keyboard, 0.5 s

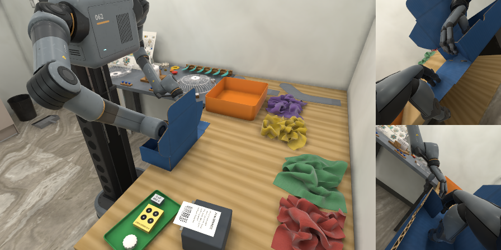R -74 608 829, 17 94 29, 47 -34 82, 51, tips 17 14 124, 27 81 125, 6 81 125, -16 81 121. L -26 632 993, 20 96 -21, -61 29 74, 67, tips 17 -5 124, 27 -89 125, 6 -89 125, -16 -89 121. Base. Camera 639, -2 55 83, 100 4 0

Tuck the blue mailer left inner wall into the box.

R> thumb -1 -1 1 index 0 -2 0 ring 0 1 -1 L> a3 r2 w1 k6 l5 x10 thumb 0 -5 0 index 0 5 0 middle 0 5 -1 ring 0 5 0
